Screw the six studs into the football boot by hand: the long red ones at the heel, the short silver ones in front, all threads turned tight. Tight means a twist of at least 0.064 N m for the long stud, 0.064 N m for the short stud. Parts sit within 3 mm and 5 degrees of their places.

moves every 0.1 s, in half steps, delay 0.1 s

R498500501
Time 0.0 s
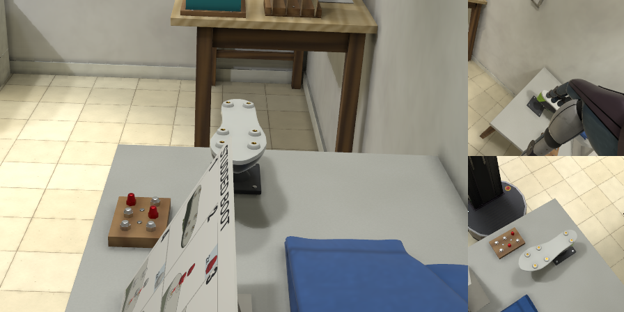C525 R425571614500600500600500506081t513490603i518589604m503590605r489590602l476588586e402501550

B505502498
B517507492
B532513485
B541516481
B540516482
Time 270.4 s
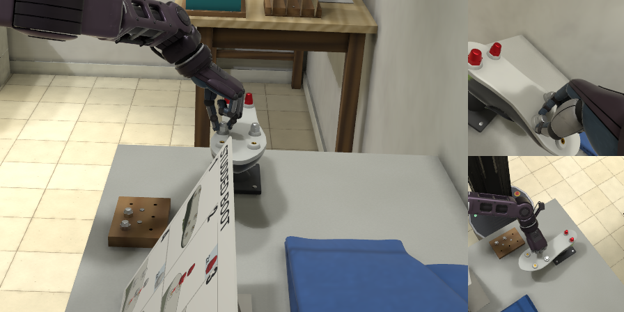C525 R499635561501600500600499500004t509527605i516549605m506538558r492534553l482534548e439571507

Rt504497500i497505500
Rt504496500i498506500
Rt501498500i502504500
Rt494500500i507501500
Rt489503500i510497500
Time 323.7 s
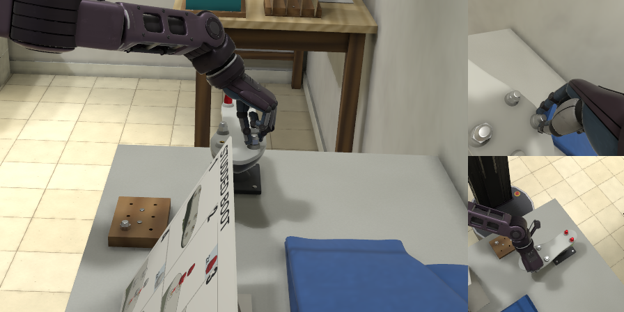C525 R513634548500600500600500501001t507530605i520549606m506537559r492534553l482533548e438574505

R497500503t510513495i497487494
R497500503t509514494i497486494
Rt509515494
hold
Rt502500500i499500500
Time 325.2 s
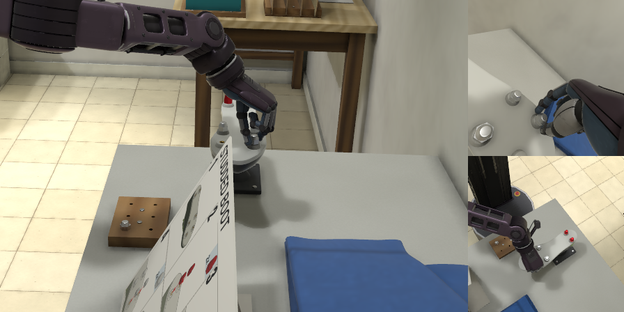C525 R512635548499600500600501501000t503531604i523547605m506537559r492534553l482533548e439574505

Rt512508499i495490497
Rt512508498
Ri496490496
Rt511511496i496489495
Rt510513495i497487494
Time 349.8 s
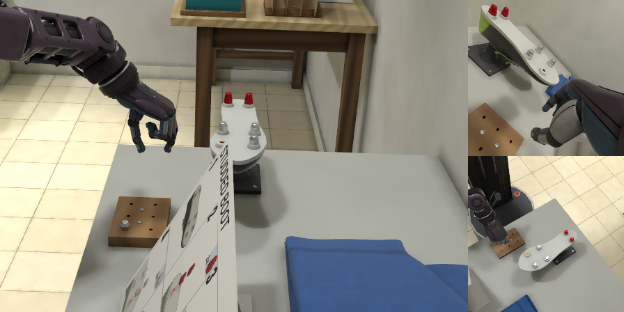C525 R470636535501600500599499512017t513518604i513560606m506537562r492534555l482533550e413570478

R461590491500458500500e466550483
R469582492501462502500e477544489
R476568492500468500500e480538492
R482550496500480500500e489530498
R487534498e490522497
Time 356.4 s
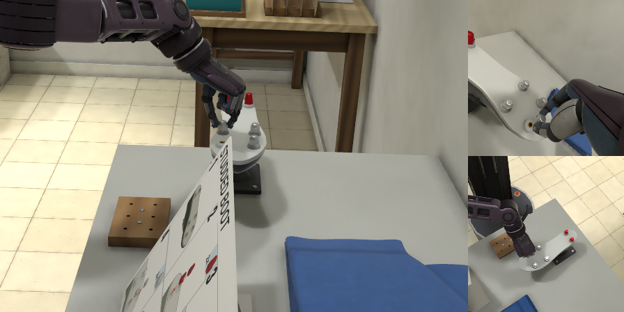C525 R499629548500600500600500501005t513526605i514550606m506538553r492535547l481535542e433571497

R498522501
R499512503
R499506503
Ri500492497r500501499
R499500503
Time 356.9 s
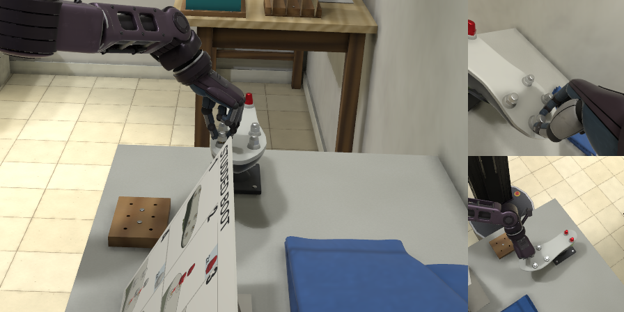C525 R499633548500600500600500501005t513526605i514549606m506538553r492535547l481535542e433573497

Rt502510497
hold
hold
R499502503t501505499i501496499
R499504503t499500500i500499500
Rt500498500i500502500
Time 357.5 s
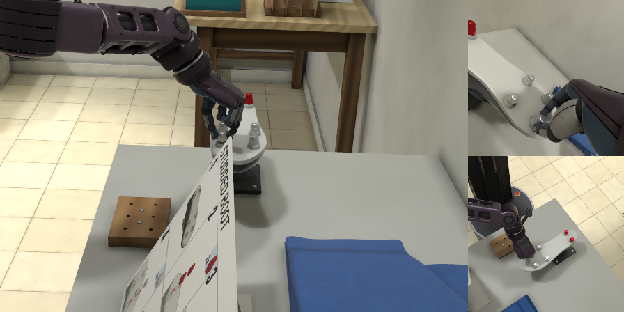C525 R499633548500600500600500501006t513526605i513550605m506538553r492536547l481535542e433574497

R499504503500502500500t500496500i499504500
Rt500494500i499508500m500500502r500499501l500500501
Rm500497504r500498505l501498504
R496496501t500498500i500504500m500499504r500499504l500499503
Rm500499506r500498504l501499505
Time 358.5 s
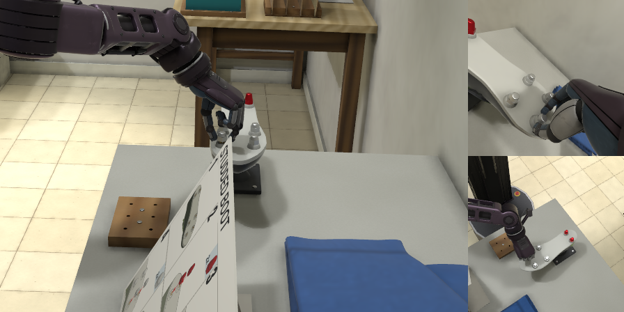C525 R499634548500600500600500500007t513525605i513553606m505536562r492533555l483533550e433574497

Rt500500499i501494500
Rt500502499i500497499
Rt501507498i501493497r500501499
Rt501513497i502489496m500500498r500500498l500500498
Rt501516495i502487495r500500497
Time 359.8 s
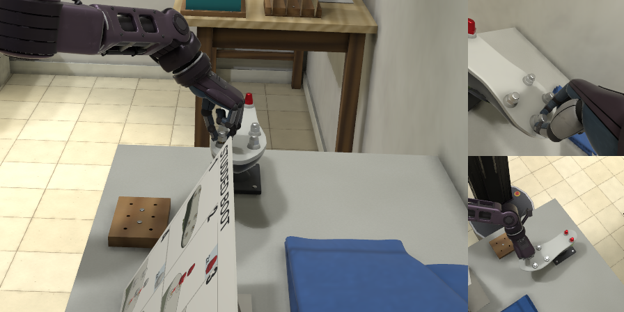C525 R499634548500600500600500500004t513527604i513550605m505537556r492533550l483533545e433574497

Rt502514496m500500498r499501498l500501499
hold
hold
Rm500501499r500501499l500501499
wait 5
R497498503
hold
hold
Rt501507498i501493498m500500501r500500501l500500501
Rt500496500i500504500m500500502r500500502
Rt499495500i501504500l500499502
Rt495497500i505503500m500500502r500499502
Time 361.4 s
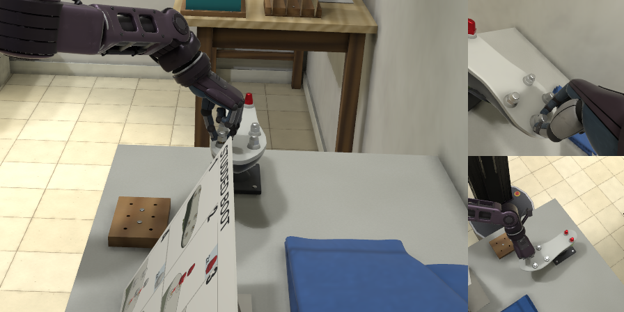C525 R499634548500600500600500500007t513525605i513552606m505538554r492535549l482534544e433574497

Rt491501500i509499500m500500502r500499502l501499502
Rt489504500i510496500
Rt493506500i507494500m500500502
Rt500509500i501492499r500500501
Rt508512499i495488497l500500501
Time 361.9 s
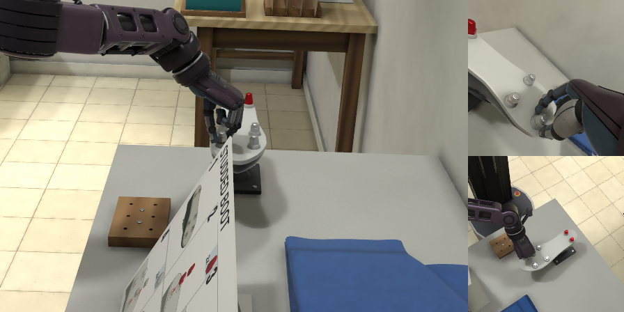C525 R499634548500600500600500500004t502527605i524549606m505538557r492534551l483533546e433574497

Rt511514498i493486495r500500501
Rt513509498i495490496m500500501
hold
Rt512510497i496490495
Ri496489495r500500501
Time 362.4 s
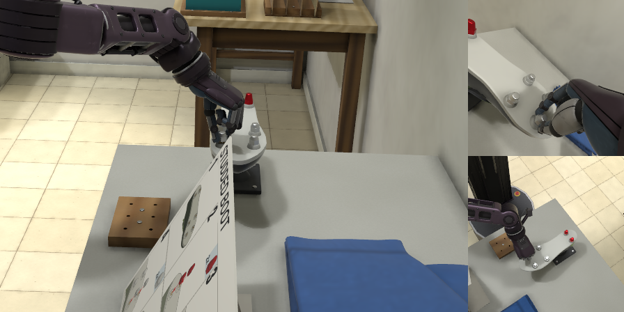C525 R499634548500600500600500500001t506529605i521546606m505538558r492534552l482533547e433574497

Rt510513495i495488494
hold
Rt509515494
Ri500486495
hold
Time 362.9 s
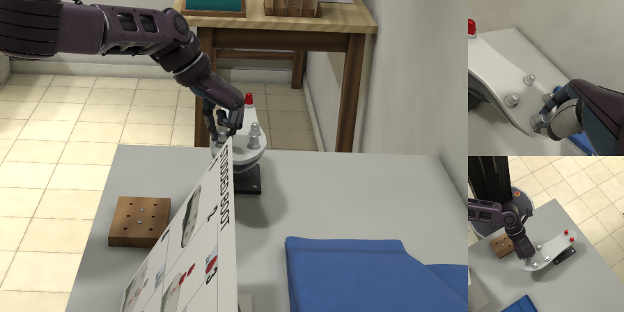C525 R499634548500600500600500500004t512527605i514549606m505538558r492534553l482533547e433574497

Rt501499500i499501500
Rt500496500i499504500
Rt500495500
Rt497497500i503503500l500500501
Rt492500500i507500500
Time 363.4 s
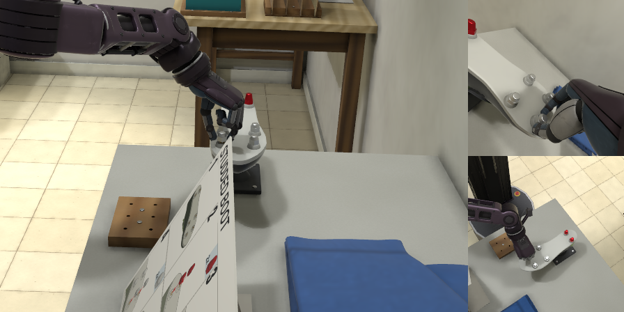C525 R499634548500600500600500500010t514523605i513553606m505538559r492534553l482533547e433574497

Rt488504500i510497500
Rt489506500i509495500
Rt496508500i504493499
Rt505511499i498489498
Rt511514497i494486495
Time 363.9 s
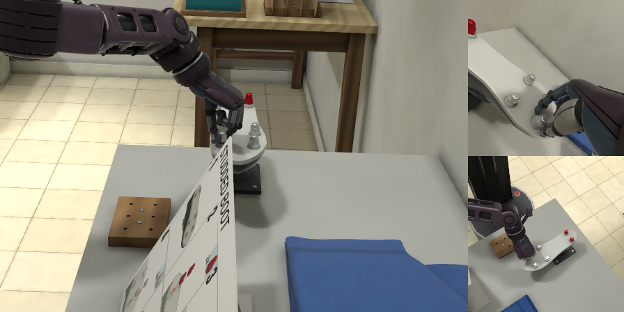C525 R499634548500600500600500500001t501529605i524548606m505538558r492534553l482533548e433574497

Rt513509498
hold
Ri495490496
Rt511510497i495490495
Rt511512496i495489495
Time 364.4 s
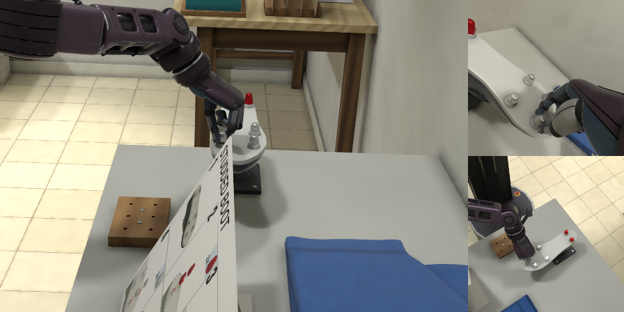C525 R499634548500600500600500500001t506529605i520547606m505538558r492534553l482533548e433574497

Rt511513495
Rt510514495
Rt509515494
hold
Rt503500500i498501500
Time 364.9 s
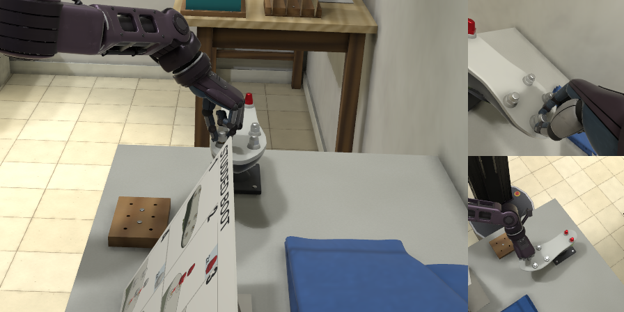C525 R499634548500600500600500500004t512527605i516549606m505538558r492534553l482533548e433574497

Rt502497500i497503500
Rt502496500i497505500
Rt499497499i500503499
R498500501t494498500i505501500
Rt490502500i510498500
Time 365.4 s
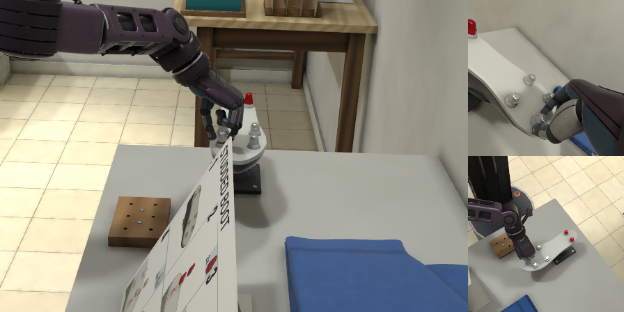C525 R499634548500600500600500500010t513523604i513554606m505538559r492534553l482533548e433574497

Rt489505500i511495500
Rt493507500i506494499
Rt501510499i499491498
Rt508513498i494487496
Rt512514497i494486495
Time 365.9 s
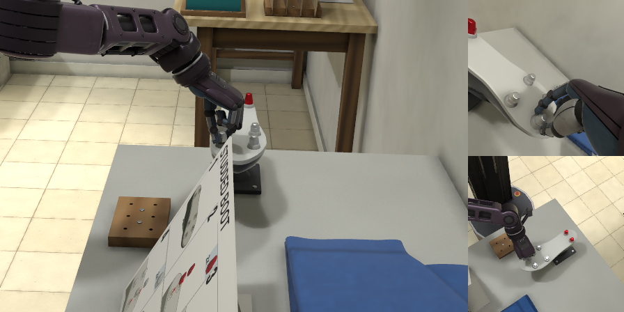C525 R499634548500600500600500500000t503530605i523547605m505538558r492534553l482533548e433574497

Rt512508499i495490497
Rt512508498
Rt512509497i495489495
Rt511511496
Rt510513496
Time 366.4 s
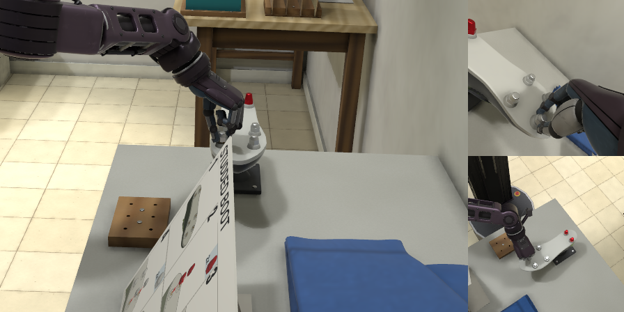C525 R499634548500600500600500500002t508528605i519548606m505538558r492534553l482533548e433574497

Rt509514495i498487494
Rt508515495i498486494
hold
hold
Rt502499500i499502500
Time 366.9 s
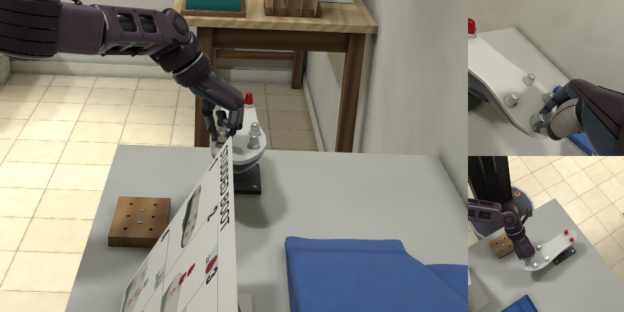C525 R499634548500600500600500500004t513527605i514550606m505538558r492534553l482533548e433574497

Rt501496500i499505500
Rt500495500
Rt496497499i503502499
Rt491500500i508499500
Rt488504500i511496500
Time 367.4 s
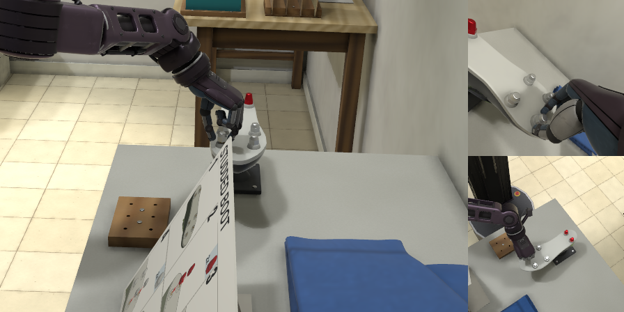C525 R499634548500600500600500500010t512523605i515554605m505538558r492534553l482533548e433574497

Rt491506500i509494500
Rt498508499i503492499
Rt506512498i496489497
Rt511514497i493486495
Rt512509499i494490497
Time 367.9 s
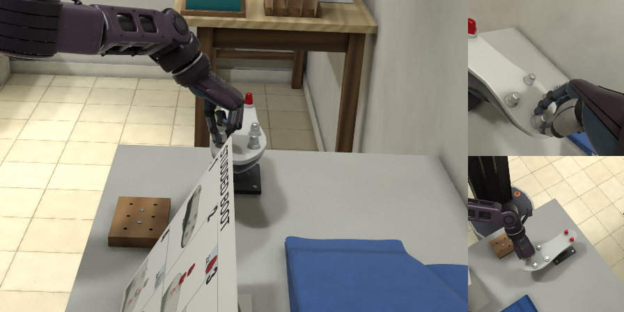C525 R499634548500600500600500500000t504531604i523545605m505538558r492534553l482533548e433574497

hold
Rt512509498i496490496
Rt511511497
Rt510513495i497488494
Ri496487494
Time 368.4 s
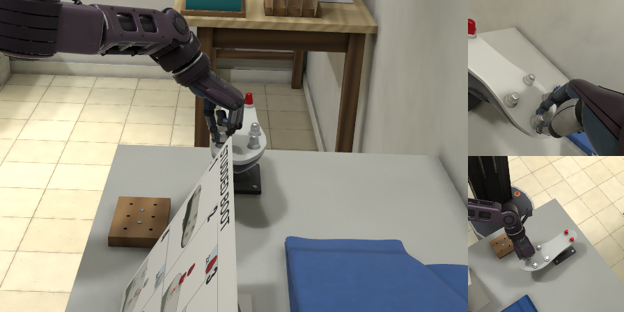C525 R499634548500600500600500500002t508528605i520548606m505538558r492534553l482533548e433574497

Rt509514495
hold
Rt507516494
Rt502500500i499501500
Rt501497500i498504500
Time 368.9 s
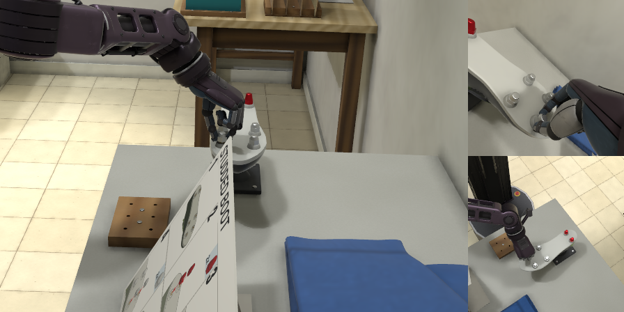C525 R499634548500600500600500500004t513527605i514550606m505538558r492534553l482533548e433574497

Rt500495500i498504500
Rt498496499i501503499
Rt493499499i506500499
Rt489503500i510497500
Rt489506500i510495500
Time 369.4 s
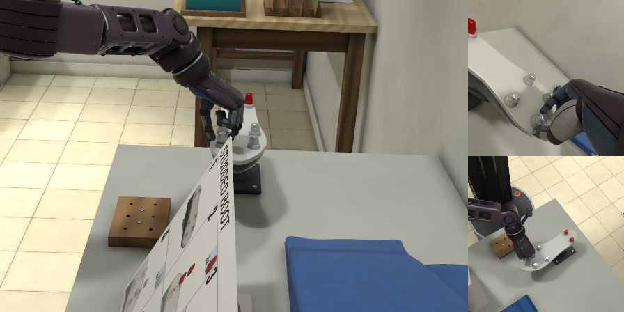C525 R499634548500600500600500500010t510523604i517553605m505538558r492534553l482533548e433574497

Rt494507500i505494500
Rt503510499i499490498
Rt510513498i494487496
Rt511513497i494486495
Rt512508499i495490497
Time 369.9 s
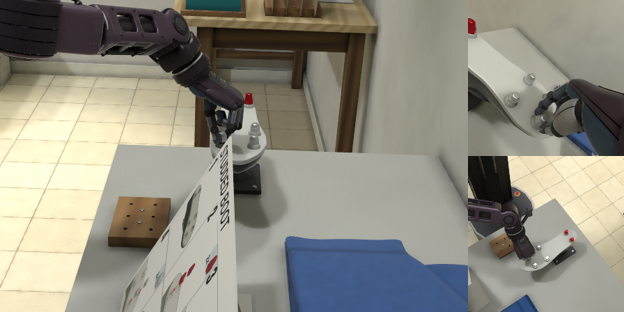C525 R499634548500600500600500500000t504531605i522546605m505538558r492534553l482533548e433574497

Rt512509498i496490496
Ri495490495
Rt511511496
Rt511512495i496488494
Rt510514495i497487494
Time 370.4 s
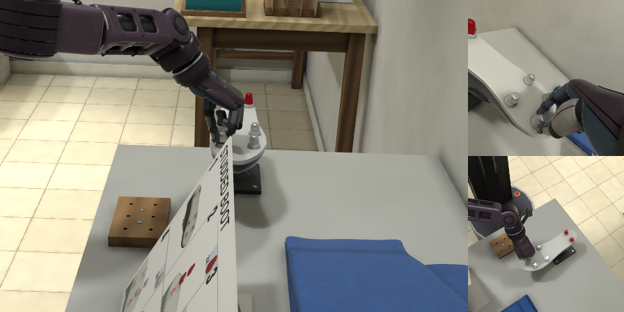C525 R499634548500600500600500500002t508528605i519548606m505538558r492534553l482533548e433574497

Rt509515495
hold
hold
Rt502498500i497502500
Rt502495500i497505500
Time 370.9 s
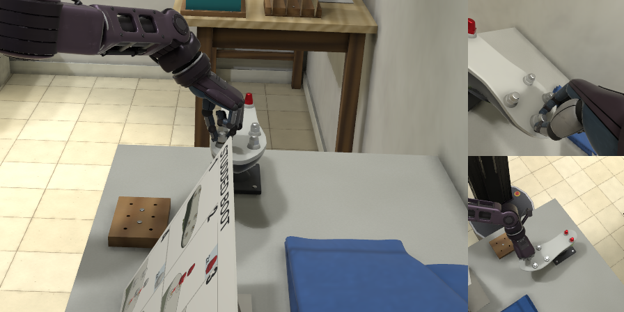C525 R499634548500600500600500500004t512527605i515550606m505538558r492534553l482533548e433574497

Rt501495500i499504500
Rt495497500i504502500
R498500501t490501500i509499500
Rt488505500i511496500
Rt492507499i507494499
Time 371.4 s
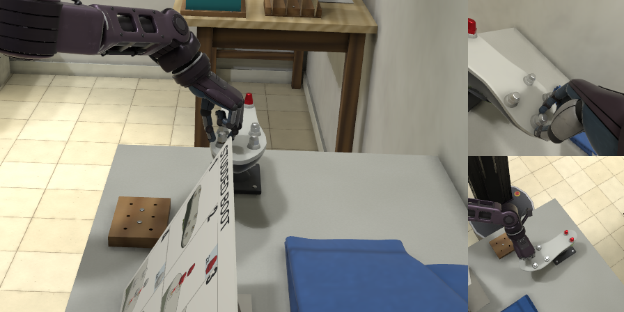C525 R499634548500600500600500500010t507523605i519553606m505538558r492534553l482533548e433574497

Rt500509499i501491498
Rt508512498i495488496
Rt511514498i493486496
Rt512508499i495490497
Rt512509498
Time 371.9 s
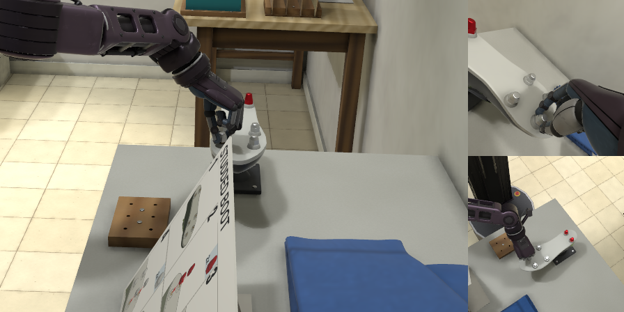C525 R499634548500600500600500500000t504531605i520547606m505538558r492534553l482533548e433574497

hold
Rt510511496i496488494
Rt510512495
Rt509513495i496487494
Rt508515495
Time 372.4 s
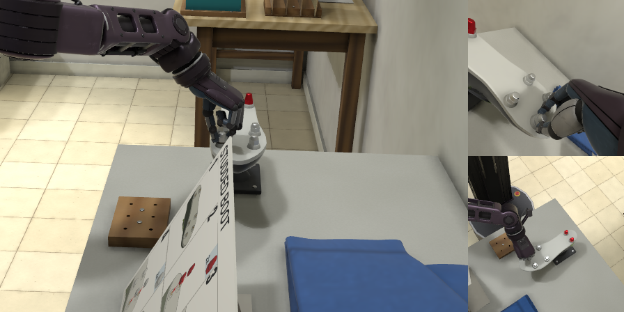C525 R499634548500600500600500500003t510527605i517549606m505538558r492534553l482533548e433574497

hold
Rt506516495
Rt502499500i499501500
Rt501496500i498504500
Rt501495500i499504500
